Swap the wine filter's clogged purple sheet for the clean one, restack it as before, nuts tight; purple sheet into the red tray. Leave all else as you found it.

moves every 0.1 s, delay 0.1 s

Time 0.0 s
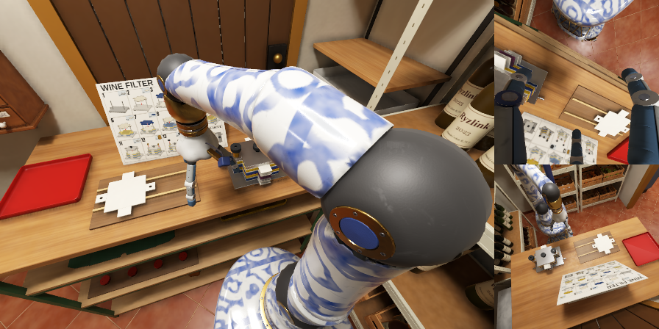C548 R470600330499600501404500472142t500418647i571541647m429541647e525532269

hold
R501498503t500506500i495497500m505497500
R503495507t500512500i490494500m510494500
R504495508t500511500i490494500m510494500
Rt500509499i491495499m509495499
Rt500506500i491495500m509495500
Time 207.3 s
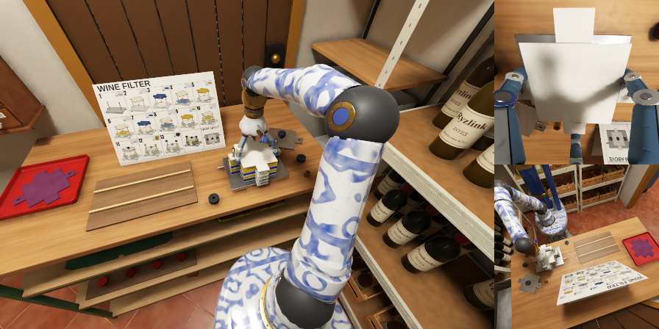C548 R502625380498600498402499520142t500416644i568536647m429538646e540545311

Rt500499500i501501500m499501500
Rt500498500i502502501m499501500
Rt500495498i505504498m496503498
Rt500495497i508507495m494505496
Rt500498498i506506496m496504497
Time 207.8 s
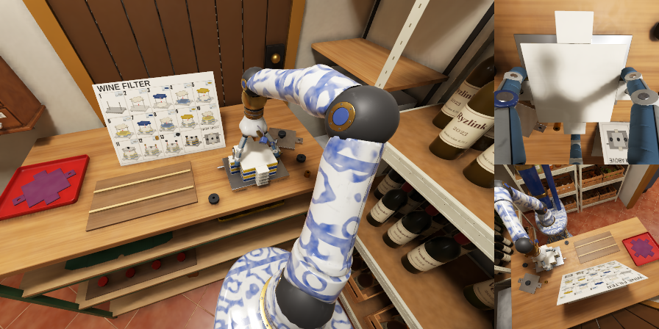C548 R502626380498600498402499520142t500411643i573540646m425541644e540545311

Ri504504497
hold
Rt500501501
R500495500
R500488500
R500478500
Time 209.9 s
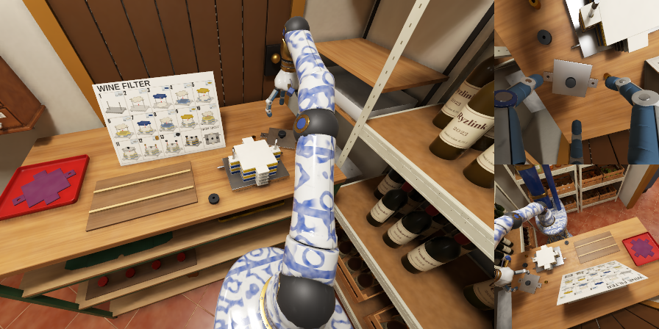C548 R534609417499600499418499557096t500438647i546527647m455526646e536573340

R508543517501509498500t500508500i490494500m510494500
R504536508501508499500t500509500i490494500m510494500
R501523502500505500500t500510500i490494500m510494500
R500509500500502500500t500510500i494497500m504497500
Rt500511500i495497500m504497500
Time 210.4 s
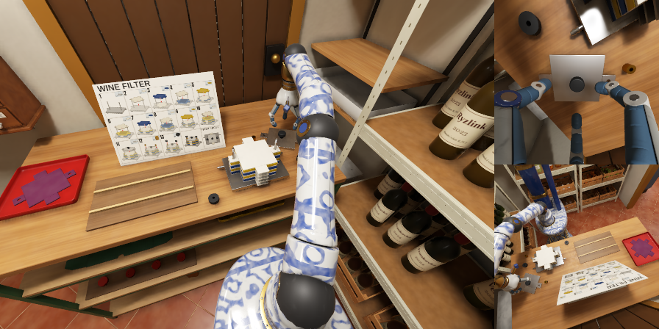C548 R536624421500600499425500566066t500452647i533519647m468518647e539576341

Rt500512500i496498500m503498500
Ri499499500m501500500
Rt500503499i493496499m506497499
R500505500501500500500t500502500i499499500m501500500
R500516500502500501500t500504499i496498499m503498499
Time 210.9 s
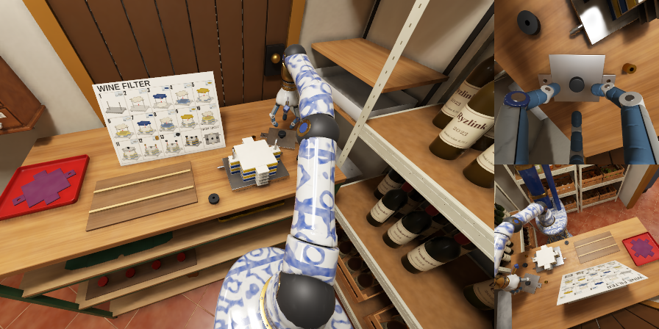C548 R536625421500600500425500566051t500463646i527516646m472516646e540575341

R500527500t500512497i489494496m511494496e516496494
R500534500501500501500t500503500i502501500m499501500
R500533501t500504500i494497499m505497499
R500525500t500498502i502501502m497501502
R500515500t500505501i495497501m504497501
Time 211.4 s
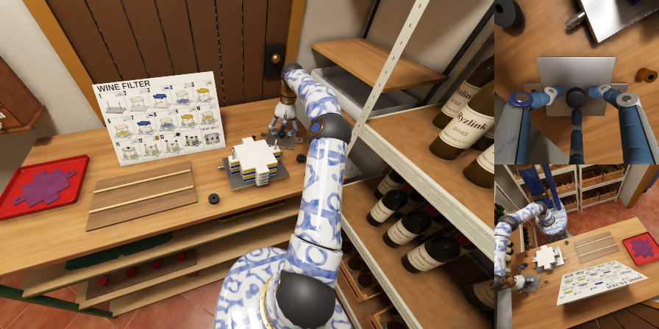C548 R536640421499600502425498566039t500470646i522513645m477513645e546575339

R500507500t500510500i492495501m508496501
Rt500512500i491494501m509495501
Rt500512500i491495500m510495500
R500501500t500502499i495497498m505497498
Rt500510494i485492491m515491491
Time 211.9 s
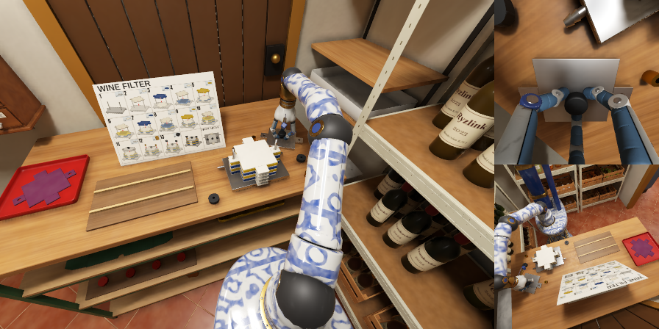C548 R536641421499600502425498566026t500479648i517510648m482511648e546575340

Rt500517489i476486483m524486483
R500498500t500520489i475486482m525486482
R500490500i476487484m524486484
R500478500500499500500t500518491m523487485
R500465499500497500500i477487485
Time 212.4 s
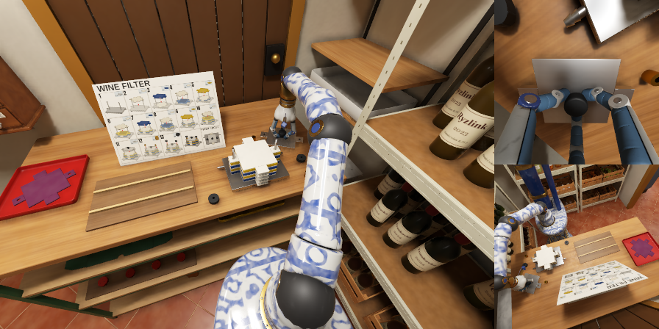C548 R536638421499600501425498566021t500480645i515508645m484509645e545575339

R499454498500494500500
R497448496500491500500
R495447493500490500500
R492448488500490500500
R487455480500490500500
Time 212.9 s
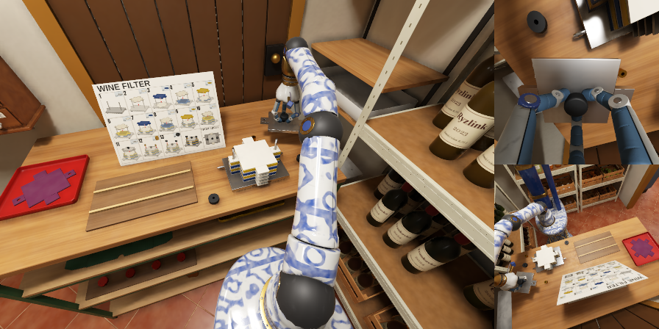C548 R534614418498600501416498554021t500480645i515508645m484509645e538572339

R479468470500490500500
R475481461500490500500e514457462
R472491456500490500500e513459458
R471497455499490500500
R469499455499490500500
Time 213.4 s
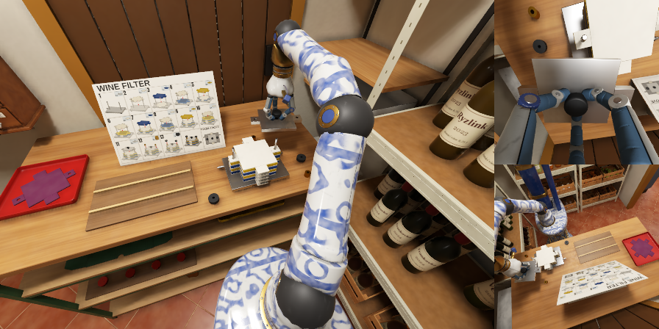C548 R521605399499600501407499538021t500480645i515508645m484509645e543552321

R469498455499490500500
R470498456499490501500
R473498460499491501500m522486485
R478498467499492500500
R485498477500495500500
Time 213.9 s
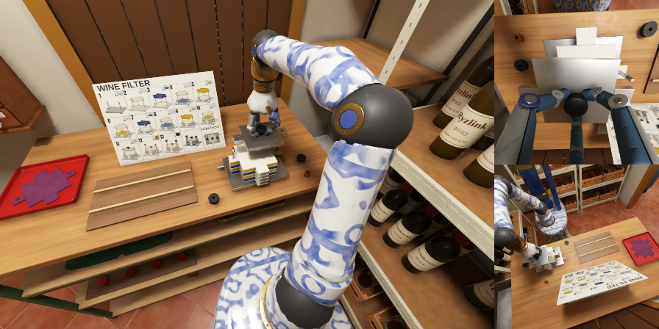C548 R507605378499600500402499522021t500480645i515508645m484509645e539540303

R493498489
hold
hold
R500498501499500500500
R500498500
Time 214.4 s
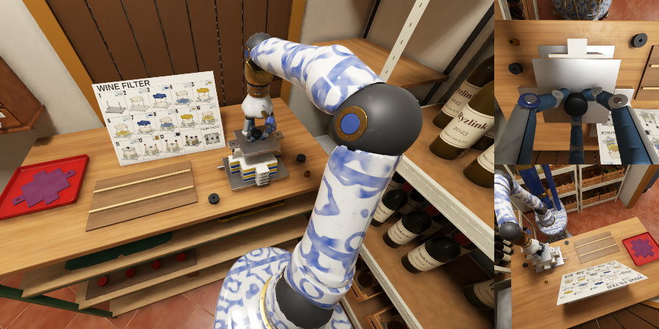C548 R505605376499600500402499520021t500480645i515508645m484509645e538539301

hold
R500500499
R499501500500499500500i478486486
R499503500
R500503500
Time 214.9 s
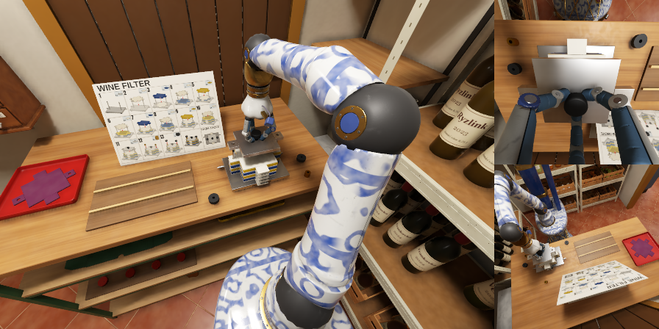C548 R504606376499600500402499519021t500480645i515508645m484509645e538539302

R500503500
R500503500
R500504499
R500504499
R500503500
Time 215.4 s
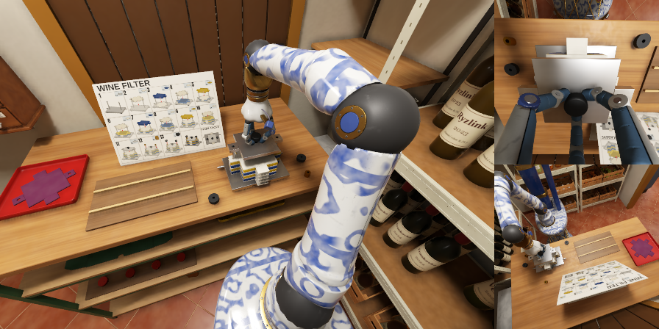C548 R504609376499600500402499519021t500480645i515508645m484509645e539540302

R500503500
R500503499
R500503499m521485486
R500503500
hold
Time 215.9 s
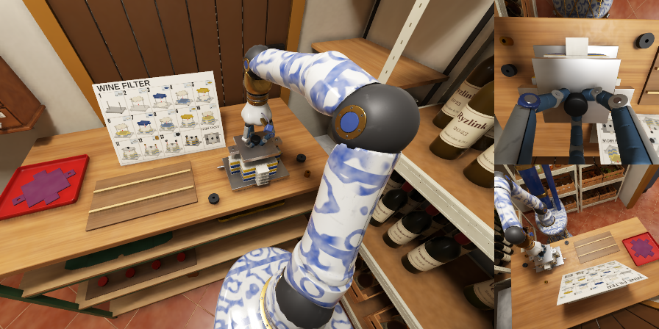C548 R504612376499600500402499519021t500480645i515508645m484509645e539540302

hold
hold
R500507499
R500516499501500499500
R500517500e504502505
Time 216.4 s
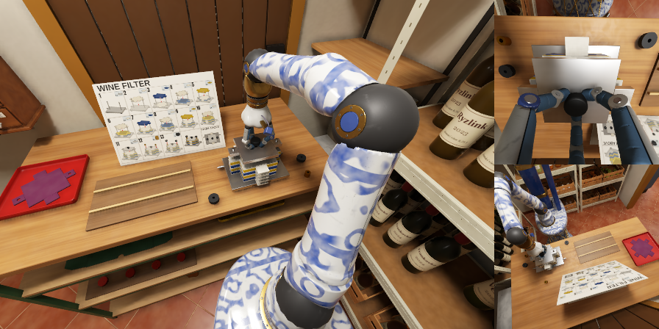C548 R504616376499600500402499519021t500480645i515508645m484509645e539540303

R500513500t500514493i484489490m516489490
R500507499t500505498i494496497m506496497
Rt500499500i501500500m499500500
R500500500t500499500i501501500m499501500
Rt500498500i502501500m499501500
Rt500498500i502501500m498501500
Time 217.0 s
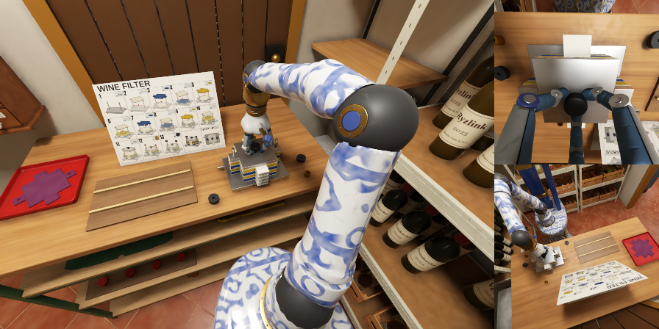C548 R504619376500600501402500519025t500477645i517509645m482510645e540541304

Rt500494500i507504500m494504500
Rt500488501i513508501m488507501
Rt500486501i515509501m487508501
Rt500487501i513508501m489507501
R500493500i509506501m492505501
R500482500t500501501i503502501m497502501
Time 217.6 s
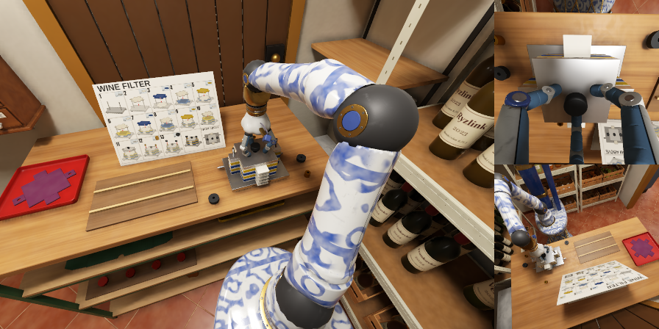C548 R504619376500600501402500519056t500462646i531518646m470517646e540541304

R500472500t500508499i491495498m508495498
R501466499t500517496i479488493m521488493
R513469498t500503500i497498500m503498500
R531476496t500502501i500500502m500500502
R546486494t500501501i500500502m500500502
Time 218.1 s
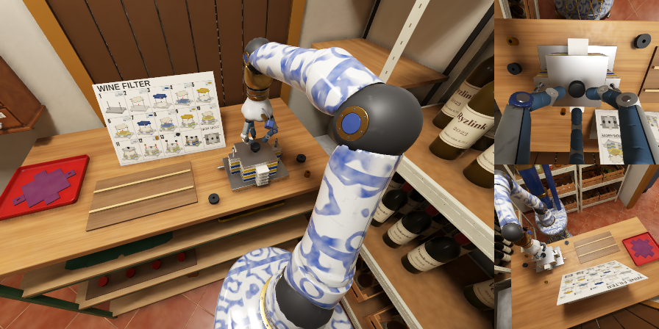C548 R506606375500600501402500519033t500473644i520512643m480511643e539539300

R552494492t500511496i487492495m513492495
R554499492t500502499i497498499m503498499
R554500492t500497502i504502502m495503502
R553503493t500494503
R552507493e513501493
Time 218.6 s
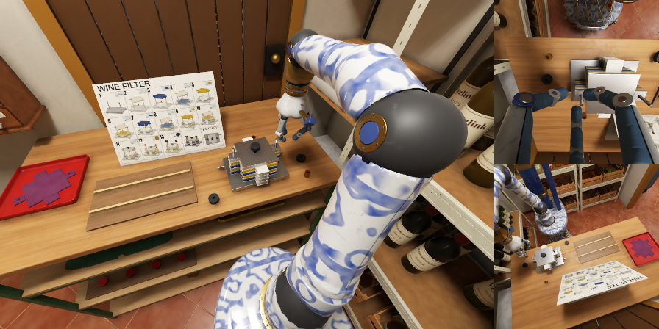C548 R535602372499600501402499519034t500473646i521512645m479512645e542536290

R545519494
R534534495i501501500
R520546496499500500500
R512551498
R506547499
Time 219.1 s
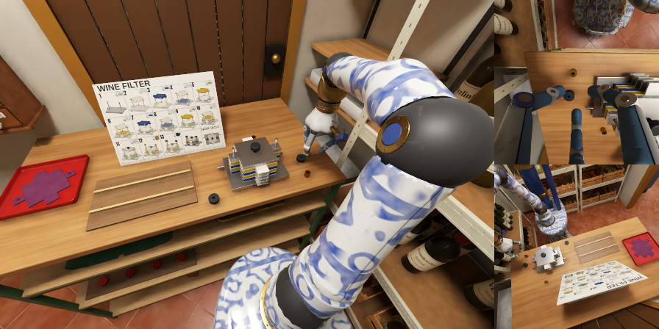C548 R553618369499600500402499519041t500471647i524514647m475514647e550538291

R502538500
R500524500
R500510500
hold
hold
